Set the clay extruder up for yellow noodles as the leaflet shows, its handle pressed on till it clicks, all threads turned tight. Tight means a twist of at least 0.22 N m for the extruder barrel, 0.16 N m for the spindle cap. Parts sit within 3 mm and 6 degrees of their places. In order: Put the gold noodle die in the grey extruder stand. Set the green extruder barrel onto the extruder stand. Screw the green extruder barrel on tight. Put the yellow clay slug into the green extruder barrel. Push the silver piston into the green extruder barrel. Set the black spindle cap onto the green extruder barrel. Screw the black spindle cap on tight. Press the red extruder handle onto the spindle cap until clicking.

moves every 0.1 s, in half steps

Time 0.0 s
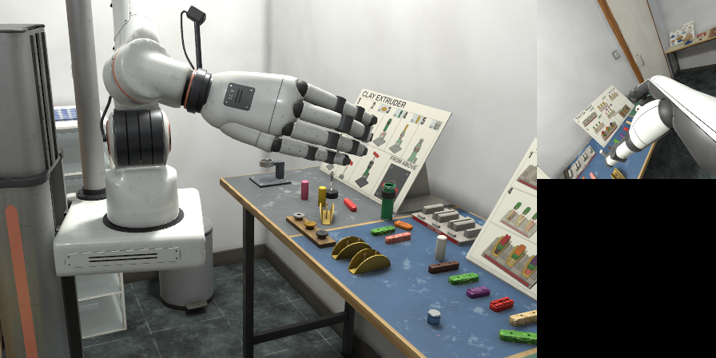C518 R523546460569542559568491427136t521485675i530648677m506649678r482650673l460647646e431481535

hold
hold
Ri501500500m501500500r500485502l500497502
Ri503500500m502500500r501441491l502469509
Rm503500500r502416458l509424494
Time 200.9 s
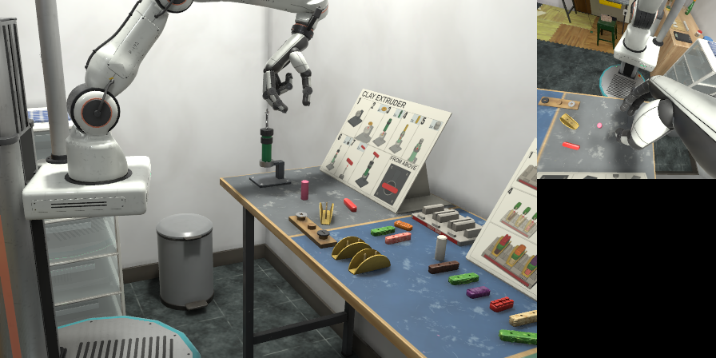C518 R518571632530592474405528488043t521534676i534599678m509598677r486557594l470555584e437498613

R498498498
hold
B501500500
B509496500
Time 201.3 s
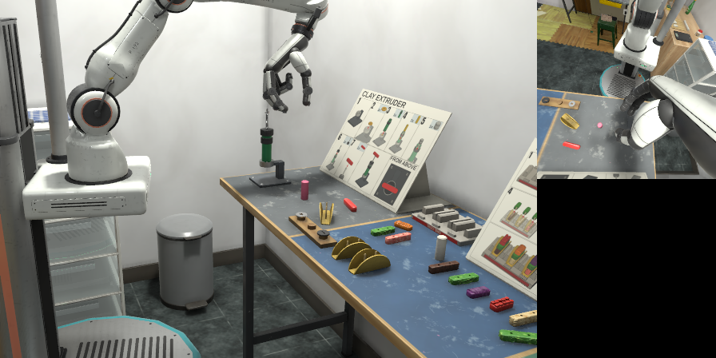C518 R519571632531592474405529488043t521534676i534599678m509598677r486557594l470555584e437498613

B522490500
B536485500
B543483500
B543483500
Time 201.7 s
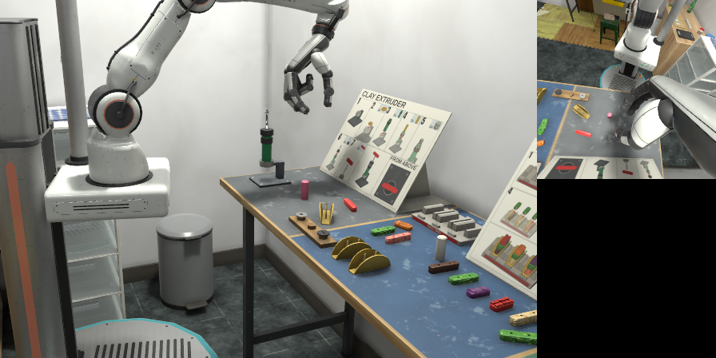C518 R536571628531592474405529488043t521534676i534599678m509598677r486557594l470555584e452498610

B535486500
B522491501
hold
hold
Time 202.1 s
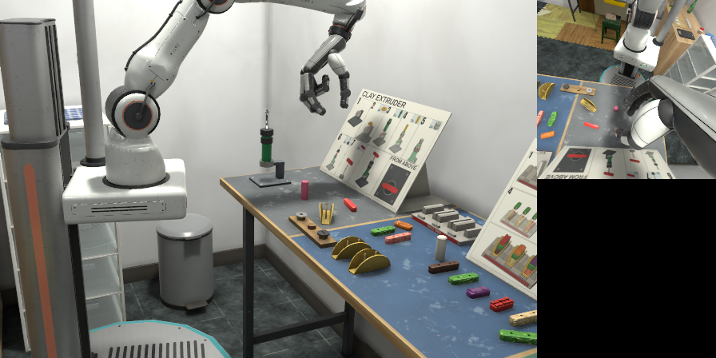C518 R545571627530592474405528488043t521534676i534599678m509598677r486557594l470555584e463498608

hold
hold
hold
hold
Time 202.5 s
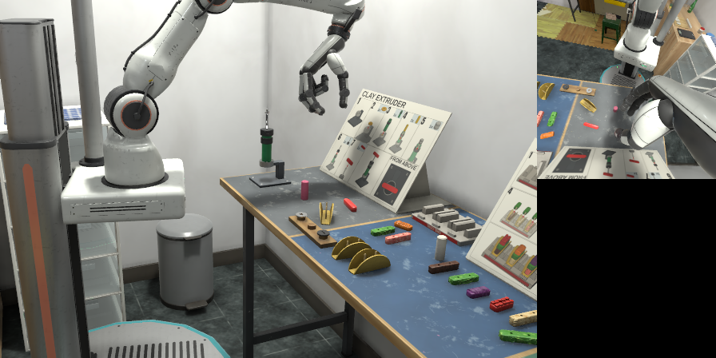C518 R544571627531592474405529488043t521534676i534599678m509598677r486557594l470555584e463498608

hold
R506514488500498502500
R517532479500496504500
R525550467504492510500
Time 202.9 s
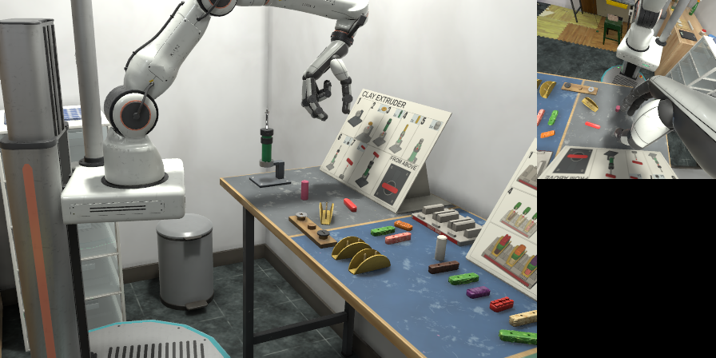C518 R547576624529592475405526486043t521534676i534599678m509598677r486557594l470555584e465500608

R528560459509490518500
R530570451513490525500
R530578447517492525500
R526582445519492523500
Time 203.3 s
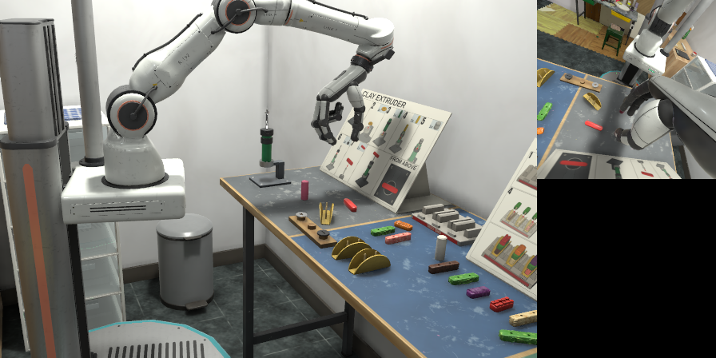C518 R553593614512598487402510481043t521534676i534599678m509598677r486557594l470555584e477509605

R520578449519492521500
R514570456517494517500
R509562466514496511500
R505552478508496506500
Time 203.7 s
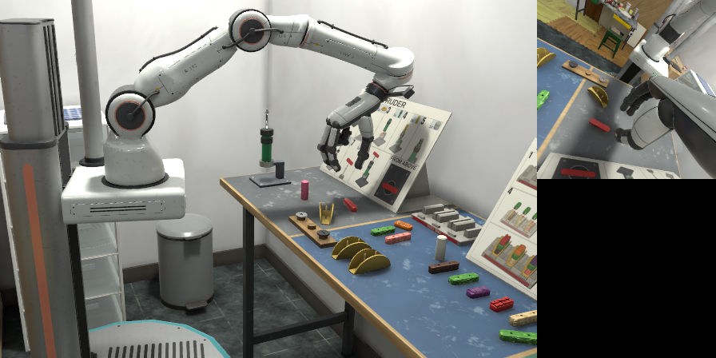C518 R555609606500600499403500477043t521534676i534599678m509598677r486557594l470555584e487520600

R500544488
R498532498
R498520500500500498500
R500508500
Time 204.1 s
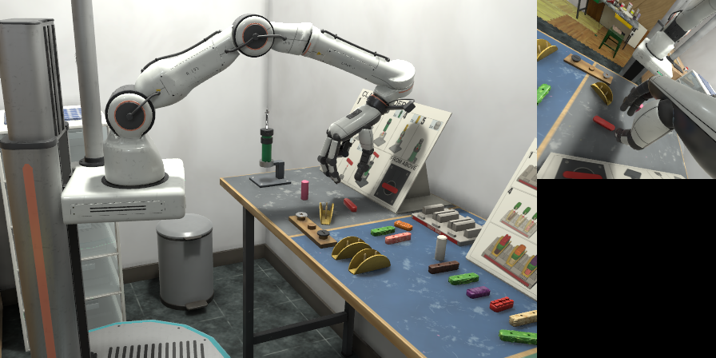C518 R555616606500600500403500477043t521534676i534599678m509598677r486557594l470555584e489523599

hold
hold
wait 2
R500512490t500504500i500496500m500496500
R505526482
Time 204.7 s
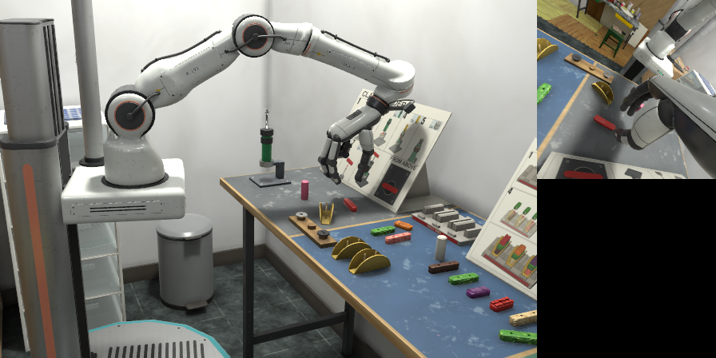C518 R555617605500600500403500477042t521535676i534598678m509598677r486557594l470555584e489523599

R507540476t500504500i500496500
R507542476t500499500i499500500m500501500
R507542480t501505499i499498500m500498500r500500499l500500499
R504536488500498498500t500501500i500499500m500499500r499500500l501500500
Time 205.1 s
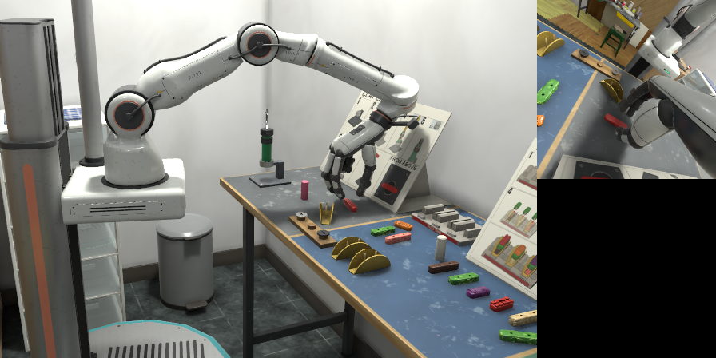C518 R557626601500600500403500477035t521538676i533595678m509595677r486557594l470555584e492528597

R500528494t500504500i500498500r500500499
R498518498t501512497i499494498m500495498r500500497l500501497
R498508498t500500501i500500501m500500501r500500501l500500501
Rt500506498i500497499m500496499r500500499l500500499
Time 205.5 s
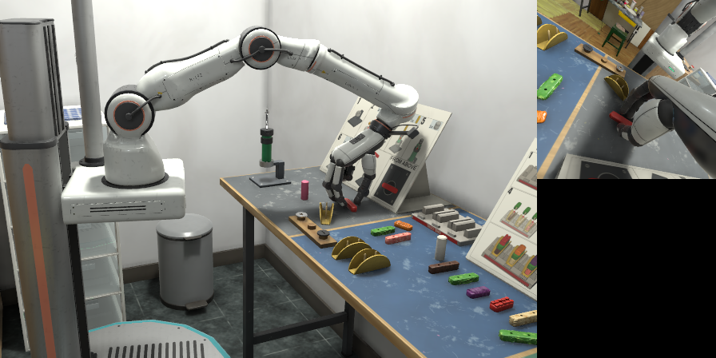C518 R558631600500600500403500476022t522547675i533590677m509591676r486557592l470556583e493530597

Rt499494502i501502501m500501501r500500502l500500502
hold
hold
R498498500
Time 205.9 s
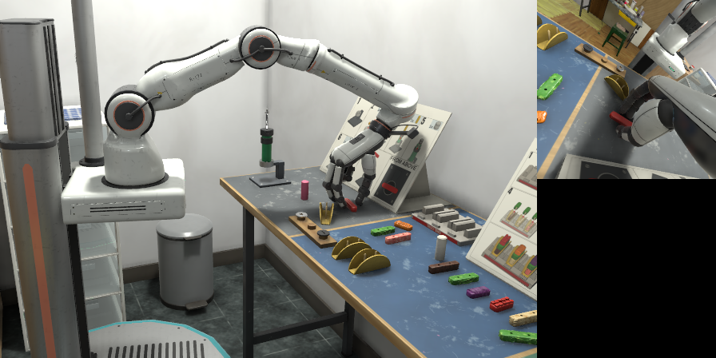C518 R558631600500600500403500476029t521542677i534592678m509592677r486557594l469556584e493530597

Rl501500500
hold
Rt500506500i500496500m500496500
hold
Ri500495500m500496500
Rt500505500i500495500m500496500
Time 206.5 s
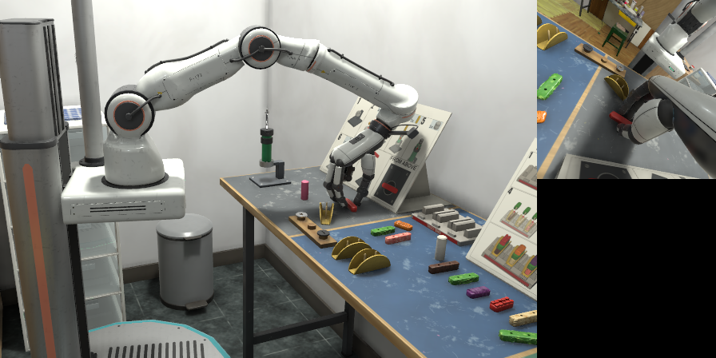C518 R558631600500600500403500476021t521546677i534589678m509588677r486557594l470556584e493530597

Rt500504500i500495500m500496500
Rt500505500i500495500m500496500
Rt500500499i500498500m500496500
Rt501507498i499497499m500498499
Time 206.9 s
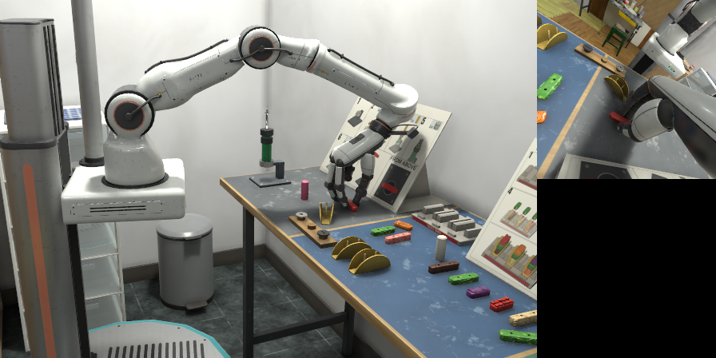C518 R558631600500600500403500476013t521549677i534584678m509584678r486557594l470556584e493530597

Rt502522492i498491496m499492496r500500496l500500497
Rt504535486i497485494m499487493l501500496
R498494500t504536485i497483493m499485492r500500496
R498490500t504534486r500500496l501501496
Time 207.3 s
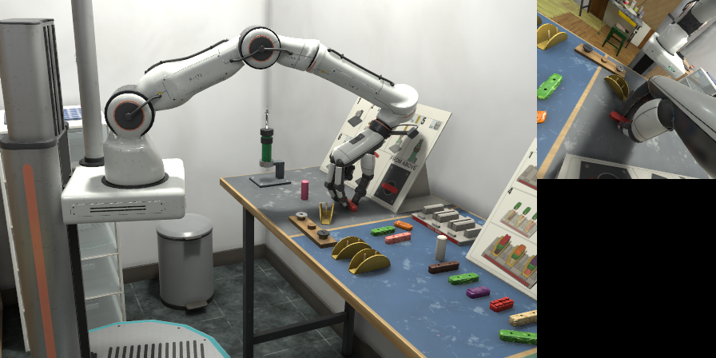C518 R558631600500600500403500476010t521552676i534583678m509584677r486557590l470556581e493530597

R498482500m499484493r500500496
R498474498m499485493r500501496l501501497
R498466498r500501496l500501497
R498462498
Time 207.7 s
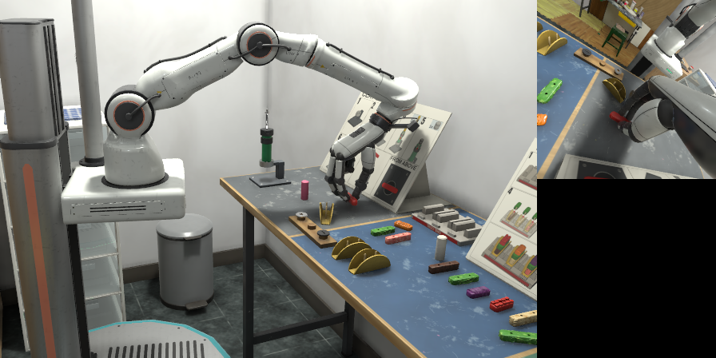C518 R558626600500600500403500476010t521552676i534583677m509584677r486558585l470557577e492527597

R500468500r499501496l500501497
R500484500
Rr500501497l500501497
Rr500502498l500501498
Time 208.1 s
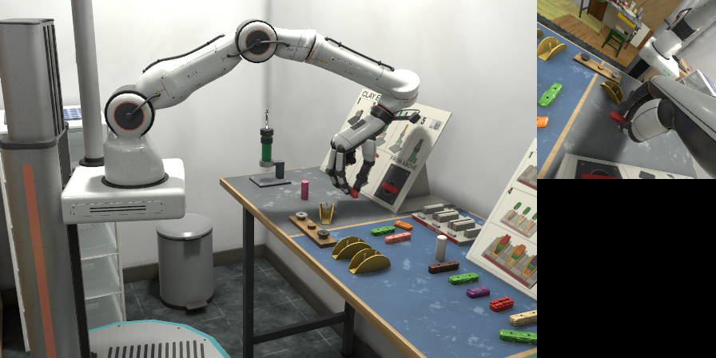C518 R558621600500600500403500476010t521552676i534583677m509584677r486558581l469558574e491526597

hold
hold
R496478498r499502499
R494456502
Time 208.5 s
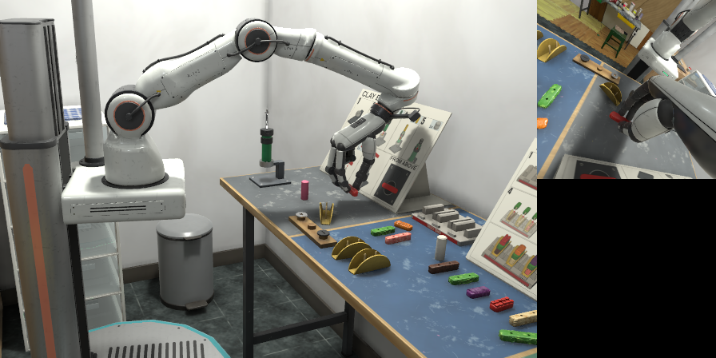C518 R558618600500600500403500476010t521552676i534583677m509584677r486561580l469559572e491525597

R483442517500498502500
R469440537
R456438550498496502500
R444434558498494502500
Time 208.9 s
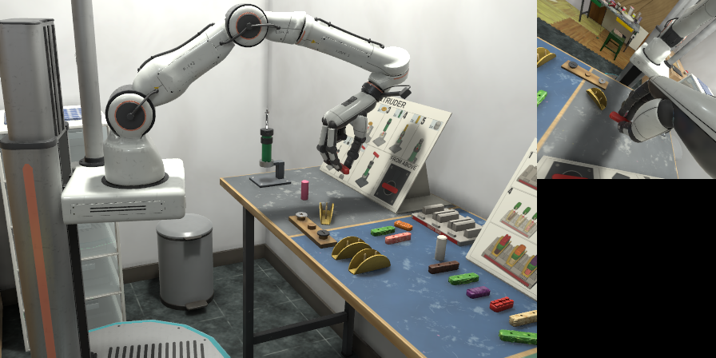C518 R550605609500600500404500473010t521552676i534583677m509584677r485561579l469559572e485517600

R440432560500494502500
R442434558500494502500
R440434556
R438432554500496504500
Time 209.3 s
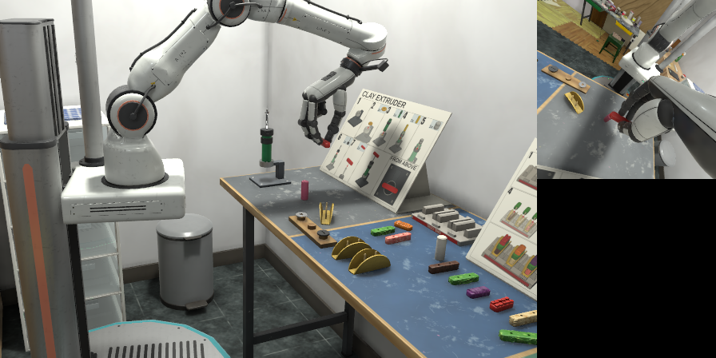C518 R537590621500600499405500470010t521552676i534583677m509584677r485561579l469559572e473505604

R436430552500494502500
R434432552500492500500
R432438551502492498500
R432442553502492498500
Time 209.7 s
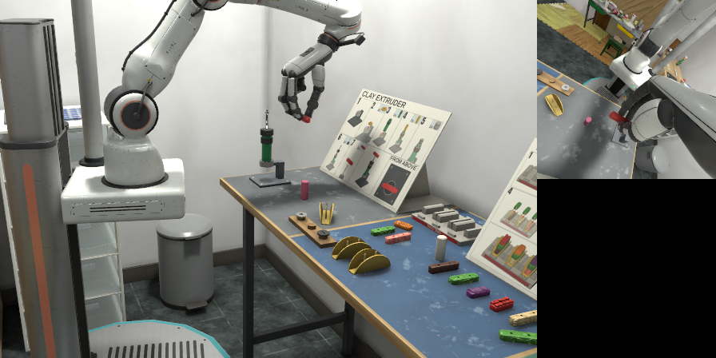C518 R523576633502600500407502464010t521552676i534583677m509584677r485561579l469559572e460496606

R430446557502494500500
R430452561500496502500
R430458559500496504500
R430462555
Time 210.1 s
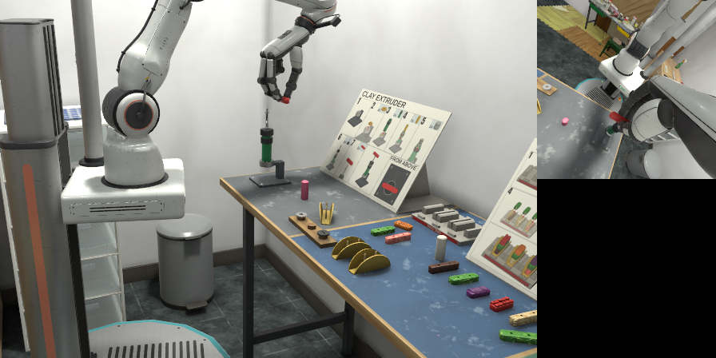C518 R510567645502600500408502460010t521552676i534583677m509584677r485561579l469559572e450491608

R434468550500498504500
R442478540500498504500
R459498526500498504500
R473514513
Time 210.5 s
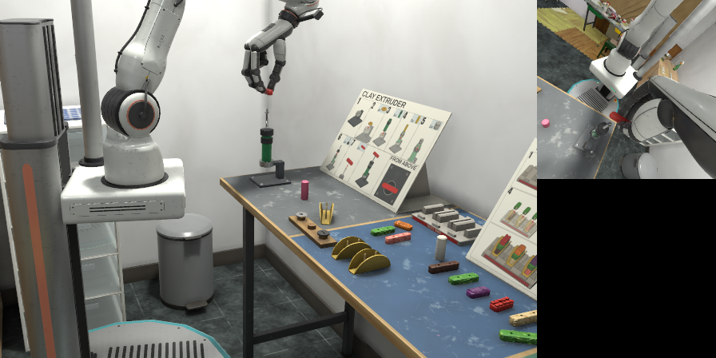C518 R498563654501600499409501459010t521552676i534583677m509584677r485561579l469559572e445489609

R488520504
R496516500
R498508498
hold
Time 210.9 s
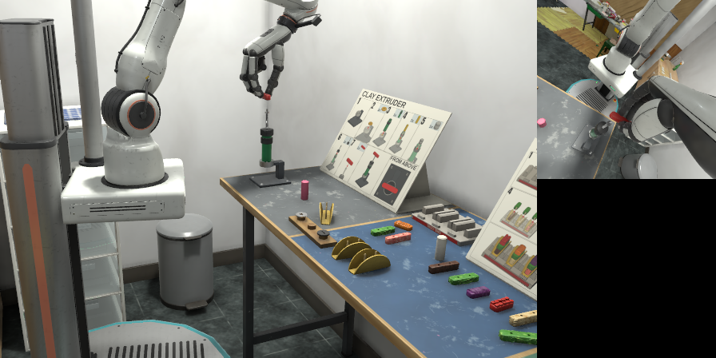C518 R497566655500600500409500459010t521552676i534583677m509584677r485561579l469559572e445489609

R498498498502500500500
hold
hold
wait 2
R504506490498500502500
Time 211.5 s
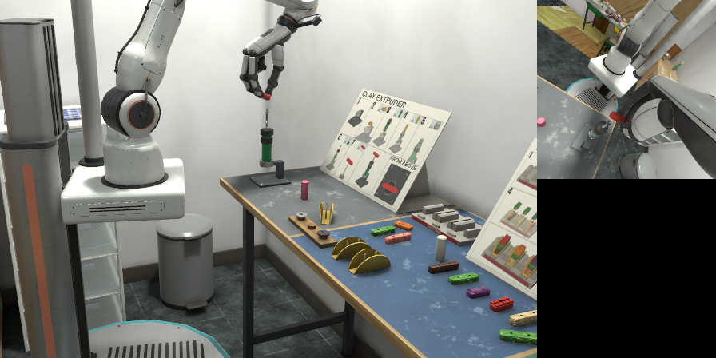C518 R497566655500600500409500459010t521552676i534583677m509584677r485561579l469559572e445489609

R511514484496500502500
R513520484496498502500
R511522486496498502500
R506520490
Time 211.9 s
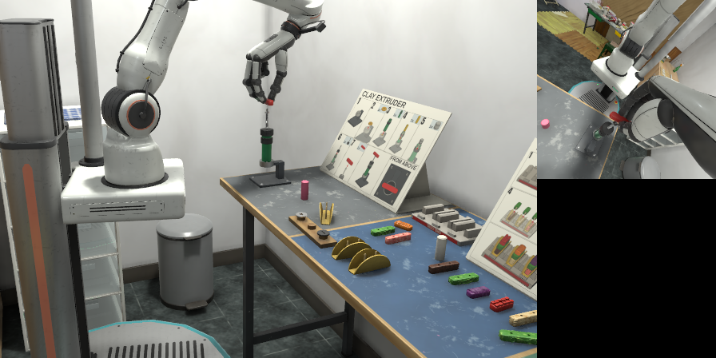C518 R499571652498600497409497458010t521552676i534583677m509584677r485561579l469559572e448491610

R500514494
R498510498
R498510498
R500508498500500500500
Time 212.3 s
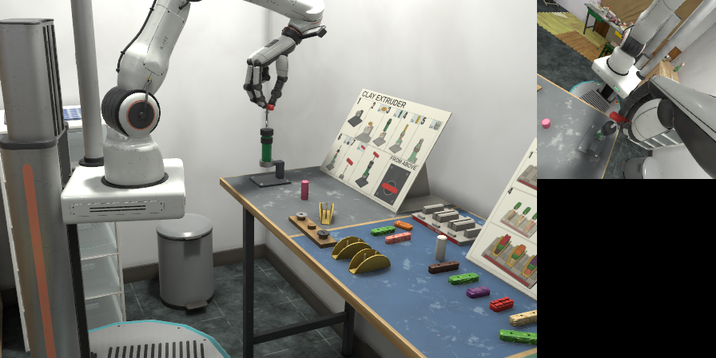C518 R499574652498600497409497458010t521552676i534583677m509584677r485561579l469559572e448491611

R498506498
R498502498
hold
hold
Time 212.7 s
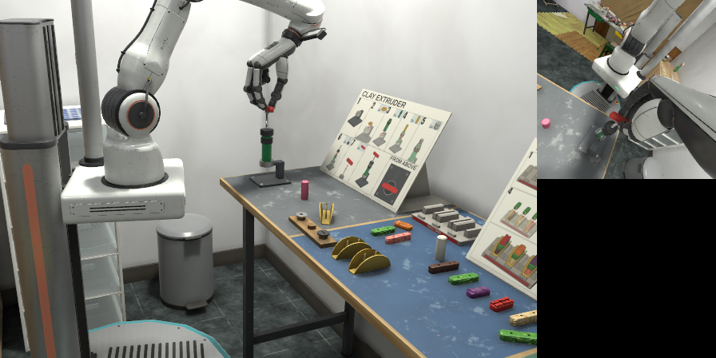C518 R499575652498600496409497458010t521552676i534583677m509584677r485561579l469559572e449491611

R498502498m499484492
R498506498
R500510498
R500514498
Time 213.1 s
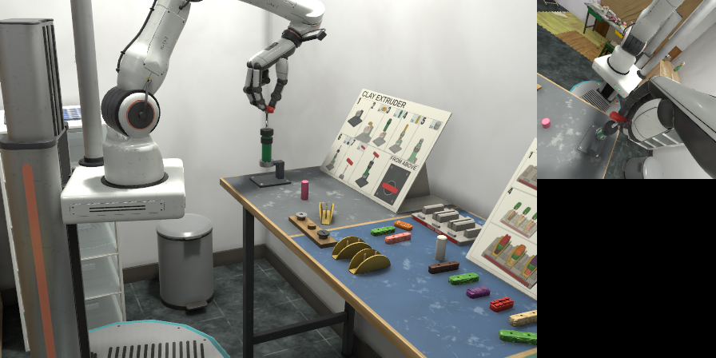C518 R499576652498600497409497458009t521553676i534583677m508584677r485561579l469559572e449491611

R500518498
R500522498
R500526498
R500524498i497483494m500485494
